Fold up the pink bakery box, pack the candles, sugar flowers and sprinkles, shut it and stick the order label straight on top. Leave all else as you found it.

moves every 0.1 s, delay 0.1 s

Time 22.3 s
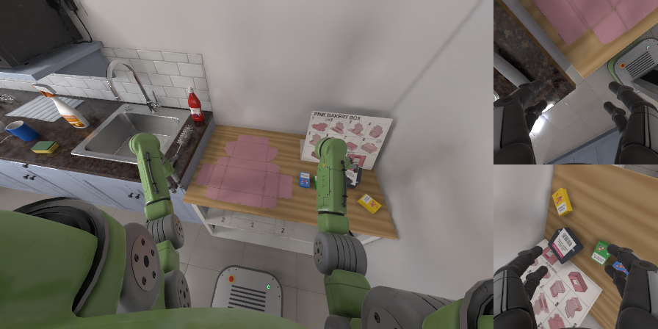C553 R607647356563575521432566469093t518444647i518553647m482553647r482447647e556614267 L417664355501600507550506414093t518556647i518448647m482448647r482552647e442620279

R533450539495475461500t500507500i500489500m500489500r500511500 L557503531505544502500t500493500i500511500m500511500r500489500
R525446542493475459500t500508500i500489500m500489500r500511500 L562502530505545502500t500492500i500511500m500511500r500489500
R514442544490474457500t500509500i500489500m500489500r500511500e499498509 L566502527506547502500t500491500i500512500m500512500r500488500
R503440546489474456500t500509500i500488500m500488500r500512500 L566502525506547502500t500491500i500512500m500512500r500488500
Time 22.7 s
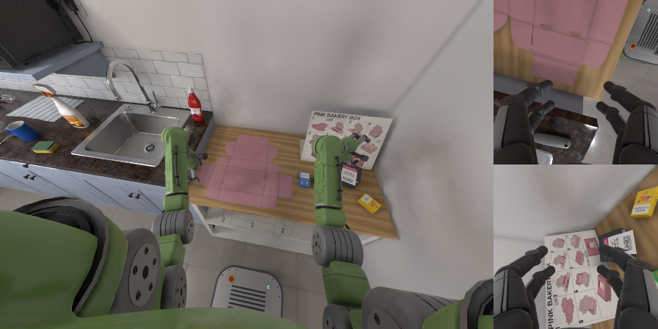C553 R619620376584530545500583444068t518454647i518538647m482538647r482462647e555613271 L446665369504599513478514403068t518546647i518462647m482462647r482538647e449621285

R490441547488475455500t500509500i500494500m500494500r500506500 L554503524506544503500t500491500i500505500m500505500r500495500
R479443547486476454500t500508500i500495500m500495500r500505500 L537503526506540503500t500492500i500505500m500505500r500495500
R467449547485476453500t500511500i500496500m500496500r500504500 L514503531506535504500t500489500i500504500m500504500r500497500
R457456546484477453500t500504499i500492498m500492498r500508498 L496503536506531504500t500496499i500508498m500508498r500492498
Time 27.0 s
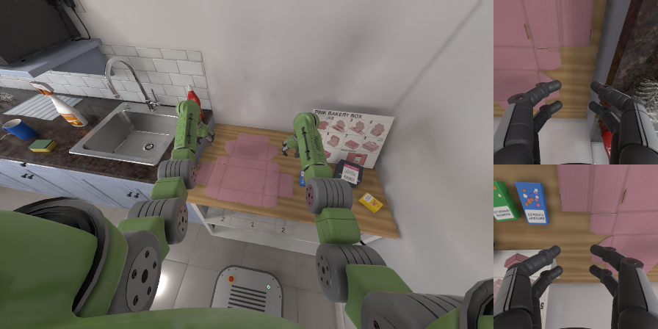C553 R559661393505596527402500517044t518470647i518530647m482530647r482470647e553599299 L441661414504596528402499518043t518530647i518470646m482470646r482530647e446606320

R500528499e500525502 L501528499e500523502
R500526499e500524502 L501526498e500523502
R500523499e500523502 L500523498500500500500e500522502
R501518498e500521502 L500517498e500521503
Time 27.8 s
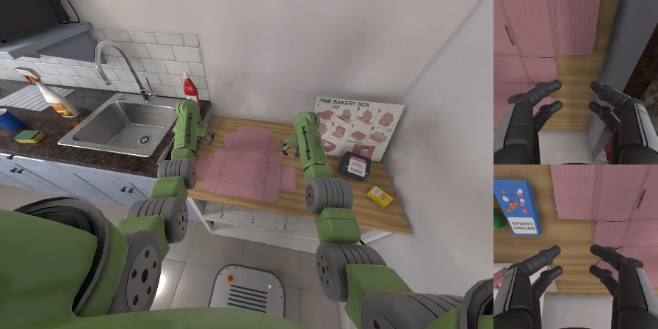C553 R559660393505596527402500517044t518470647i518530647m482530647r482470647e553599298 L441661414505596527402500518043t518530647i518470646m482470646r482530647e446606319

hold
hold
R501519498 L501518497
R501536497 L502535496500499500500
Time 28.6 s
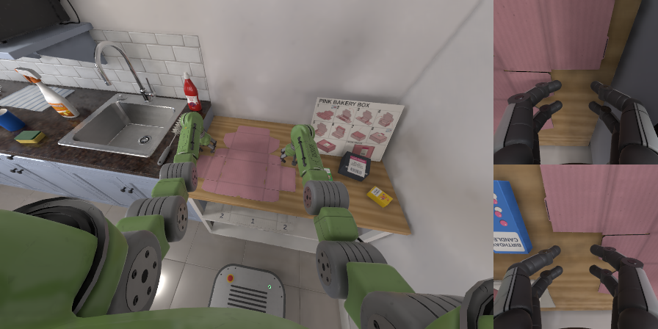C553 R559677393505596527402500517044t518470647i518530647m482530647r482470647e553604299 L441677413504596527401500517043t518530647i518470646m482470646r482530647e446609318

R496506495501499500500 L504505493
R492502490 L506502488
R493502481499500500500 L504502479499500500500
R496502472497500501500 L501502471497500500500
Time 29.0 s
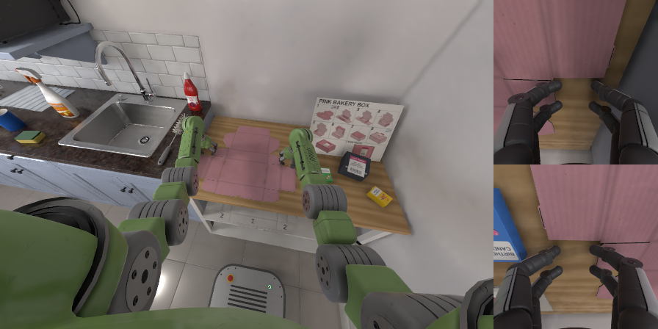C553 R557678390505596527401500517043t518470647i518529646m482530647r482470647e552607296 L443678409504596527401500517043t518530647i518471646m482470646r482530647e447614315

R497503468497500501500i500502500 L498502467496500500500i500498501
R497503467497500500500 L498502467496500501500
R497503466496500500500 L498502467496500501500i500498501
R498502467496500501500i500502501 L498502467496500500500
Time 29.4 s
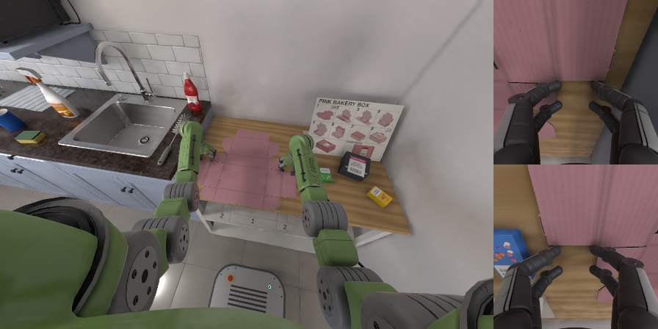C553 R556679376504597523401500517043t518470647i518529646m482530647r482470647e551613285 L442679395504597522401500517043t518530647i518471646m482470646r482530647e447622305

R498502467496500501500 L498502467496500500500i500497501
R498503468496500501500 L498502468496500501500
R498503468496500501500 L497502469
R498503470496500500500 L497502471497500501500
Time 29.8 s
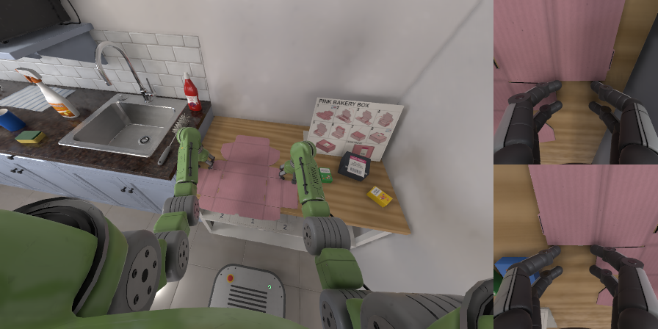C553 R555679365502598519401499517044t518470647i518530647m482530647r482470647e551616275 L441679384503598519401500517044t518530647i518470647m482470646r482530647e448627296

R498503473497500500500 L498502473497500501500
R498503477497500500500 L499502476497500501500
R499503478497500500500 L499502478497500500500
R499503479497500500500 L499502480497501500500
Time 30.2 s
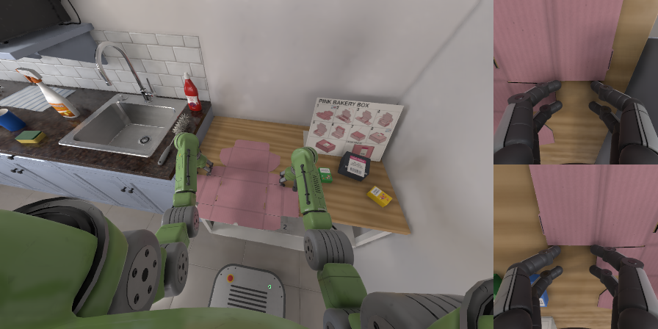C553 R554679356502599516401499517044t518470647i518530647m482530647r482470647e551617268 L440679375503599515401500516044t518530647i518470647m482470646r482530647e448630290

R499502486 L499502486
R500500493 L499499494499500501500
R503489499 L497488501
R506475503 L499476505
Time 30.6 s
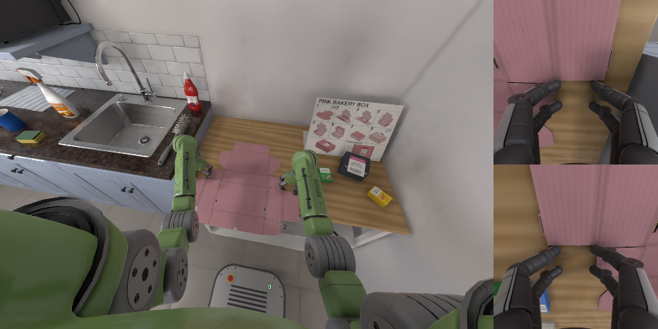C553 R554678352502599514401500517045t518470647i518531647m482530647r482470647e551617266 L440677372503599514401500517045t518530647i518469647m482470646r482530647e448630288

R505467503 L516473501i500501500
R503470500i500499500 L535479494e512498498
R501482498 L546484490e516501496
L545485491i500501499
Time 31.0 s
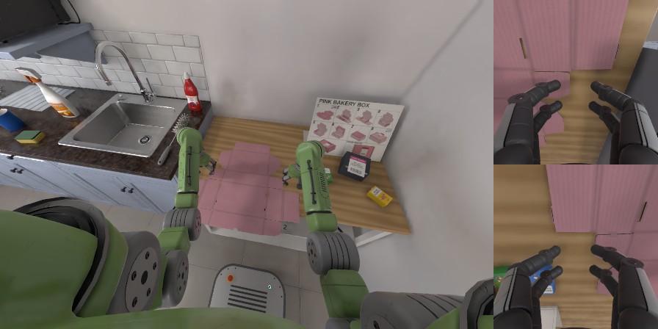C553 R556666353502599514401500517045t518470647i518531647m482530647r482470647e551613267 L451668371502599514401500517045t518530647i518469647m482470646r482530647e452629288

R501499499 L529491494
L511496498
hold
hold
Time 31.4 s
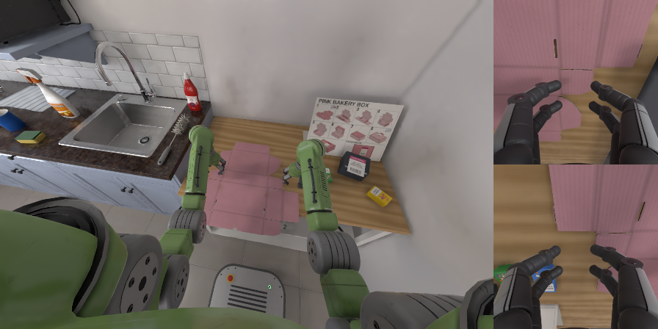C553 R556667353502599514401500517044t518470647i518530647m482530647r482470647e551613267 L458666370502599514401500517044t518530647i518470646m482470646r482530647e454628288

R499499499
hold
L500500499
hold
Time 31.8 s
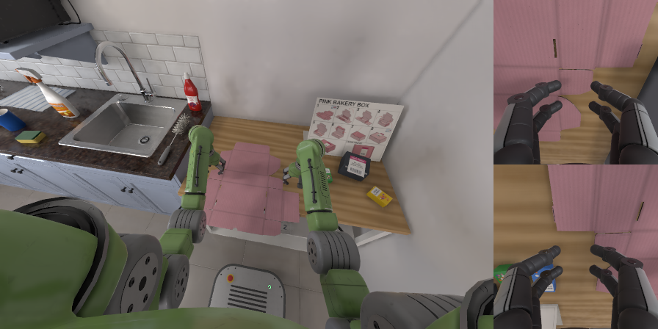C553 R555666353502599514401500517044t518470647i518530647m482530647r482470647e551613268 L458666370502599514401500517044t518530647i518470646m482470646r482530647e454628288

hold
hold
B497502500
B489509500
B476519500
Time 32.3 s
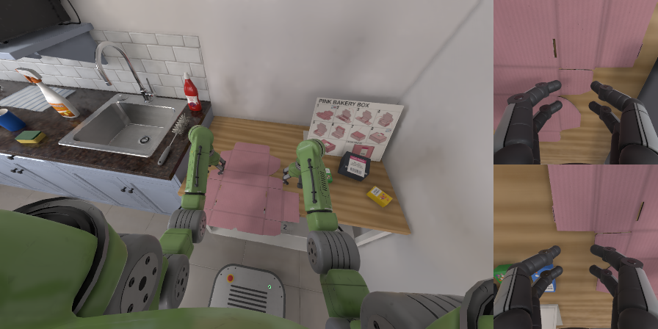C553 R555667353502599514401500517044t518470647i518530647m482530647r482470647e550613266 L458666369502599513401500517044t518530647i518470646m482470646r482530647e453628286

B465529499
B458535499
B455537499
B456535499
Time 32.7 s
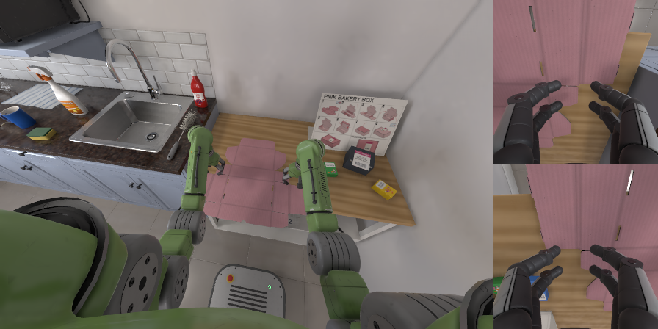C553 R555666353502599514401500517044t518470647i518530647m482530647r482470647e548613265 L458666369502599514401500517044t518530647i518470646m482470646r482530647e451628285

B462530499
B471523500
B484513500
hold
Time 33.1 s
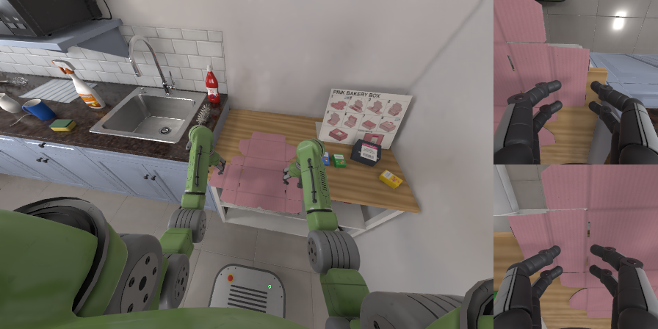C553 R556666354503599514401500517044t518470647i518530647m482530647r482470647e553613269 L459666371503599514401500517044t518530647i518470646m482470646r482530647e455628289

hold
hold
hold
hold
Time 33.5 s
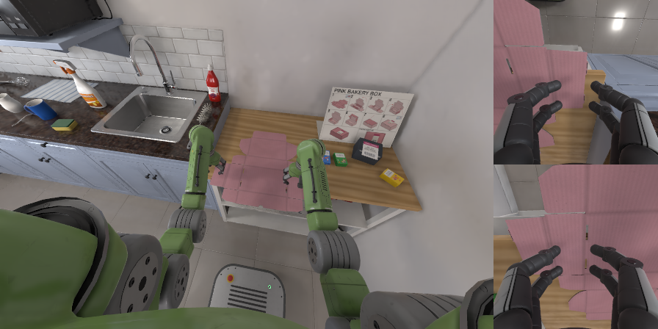C553 R555667353502599514401500517044t518470647i518530647m482530647r482470647e550613267 L458667370502599513401500517044t518530647i518470646m482470646r482530647e453628287

hold
hold
hold
hold
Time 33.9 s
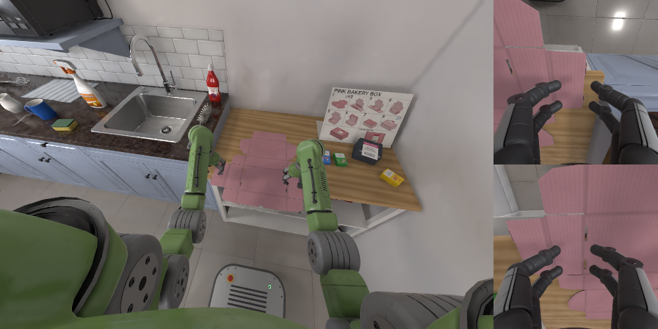C553 R556666353502599514401500517044t518470647i518530647m482530647r482470647e552613268 L458666370502599514401500517044t518530647i518470646m482470646r482530647e455628288

hold
R509501512505497509500 L514501497500511501500t500502500i500498500m500498500r500502500
R518502525510494518500 L528502495499522502500t500508500i500492500m500492500r500508500
R524503532513493523500 L536503494498527502500t500513500i500487500m500487500r500513500
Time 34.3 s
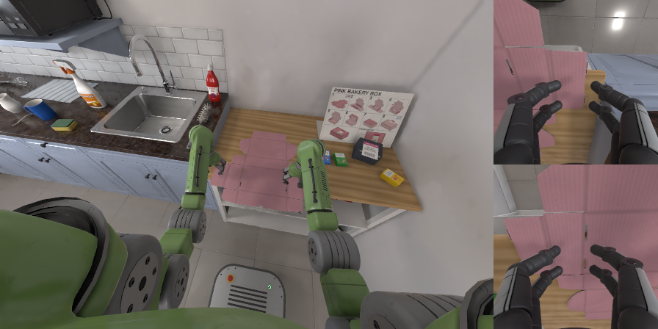C553 R558667357494598518401491514044t518470647i518530647m482530647r482470647e555613270 L462667369503599513404499527046t518531647i518469646m482469646r482531647e456628288

R525503534514493523500 L537503496498527502500t500516500i500483500m500483500r500517500
R524503534515493523500 L536504496499526502500t500517500i500482500m500482500r500518500
R524503534515492523500 L535504495499526502500t500516500i500483500m500483500r500517500
R523503532514493522500 L534503495498526502500
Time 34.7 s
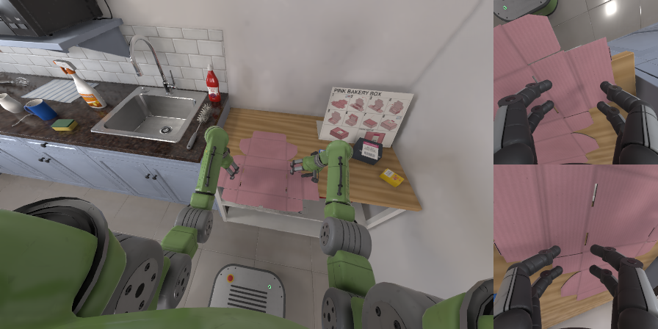C553 R566668371460586533409458499044t518470647i518530647m482530647r482470647e567613279 L477669367504599509421497561084t518550647i518450647m482451647r482550647e461628289

R522502530513494521500 L534503495498526502500
R514501520509496514500 L534503495498526501500
R506499508 L535503495499526501500
L534503495499526502500
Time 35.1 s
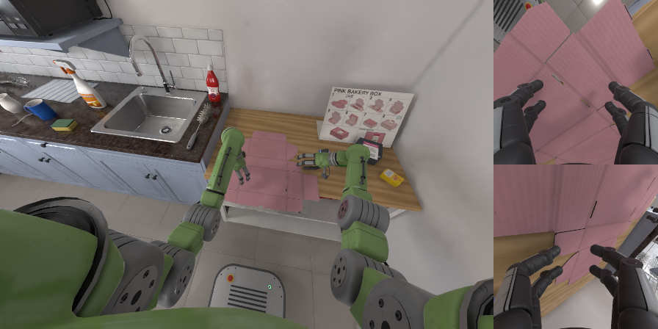C553 R572669382438568539423438485044t518470647i518530647m482530647r482470647e577608289 L491670366503600505450497586100t518558647i518442647m482442647r482558647e466627291

L534503494499527502500
L534503494498527501500
L535504495498527501500
L535504496498526502500
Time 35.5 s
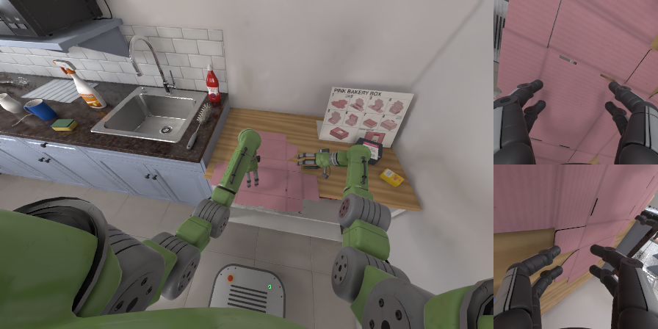C553 R572669382439568540422439485044t518470647i518530647m482530647r482470647e577609289 L506672364502600502486499599100t518558647i518442647m482442647r482558647e474625295

L533503496499525502500
L521501496500517501500
L508499497
hold
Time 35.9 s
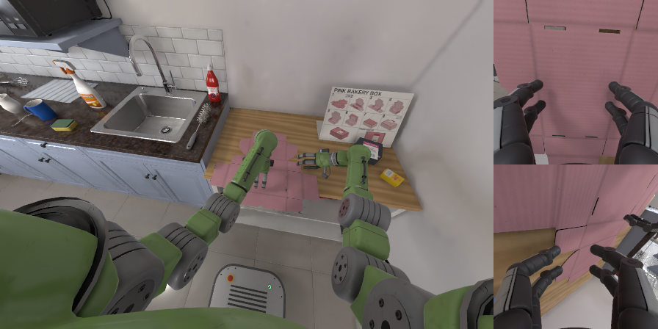C553 R572669382439568540422439485044t518470647i518530647m482530647r482470647e577609289 L517674362499600500516500599100t518558647i518442647m482442647r482558647e479623296

hold
hold
hold
L499500500
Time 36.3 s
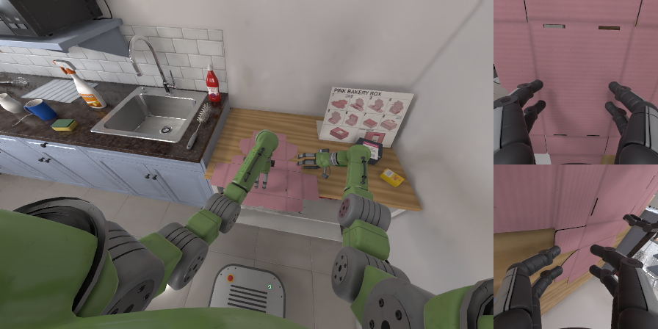C553 R572669382439568540422439485044t518470647i518530647m482530647r482470647e577609289 L518673363500600500516500599100t518558647i518442647m482442647r482558647e479623296

L498500500
R498498499
hold
hold
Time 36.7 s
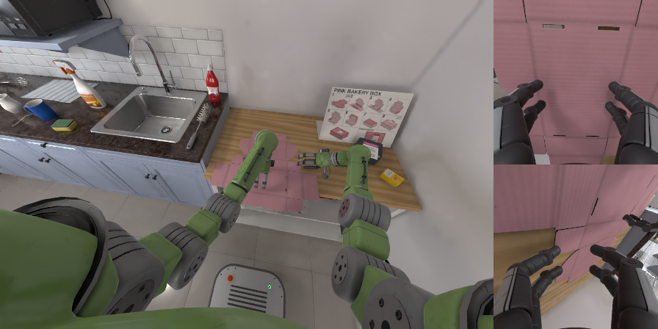C553 R572669382439568540422439485044t518470647i518530647m482530647r482470647e577609289 L517674363500600500516500599100t518558647i518442647m482442647r482558647e479623296

R499499499
L499503499
L499513498
L499518497499501499500
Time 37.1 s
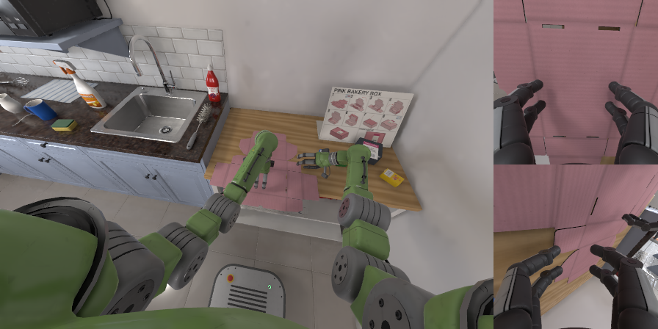C553 R572669382439568540422439485044t518470647i518530647m482530647r482470647e577609289 L517676363500600500516500599100t518558647i518442647m482442647r482558647e479623296

L499513497
L499506499
L499505499
L499506498
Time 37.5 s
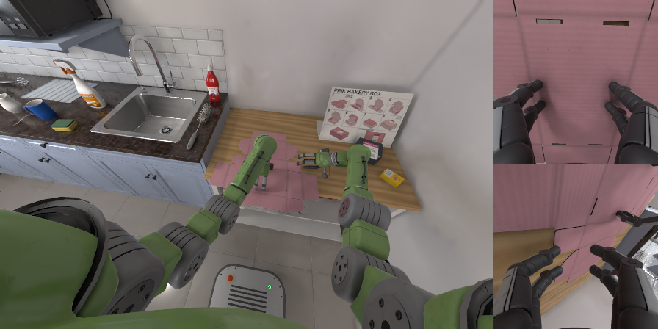C553 R572669382439568540422439485044t518470647i518530647m482530647r482470647e577609290 L517679363501600500517500599100t518558647i518442646m482442647r482558647e478624296

hold
Lr500501499
hold
hold
